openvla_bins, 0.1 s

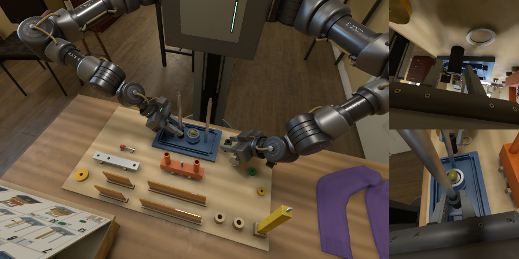R -53 -1 725, 71 52 47, -18 78 -60, 24. L 121 48 709, -54 -3 84, -71 55 -44, 44. Base. Camera 1442, 2 -61 -80

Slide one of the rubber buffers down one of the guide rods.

128 128 128 128 128 128 74 128 128 128 128 128 128 50 128 128 128
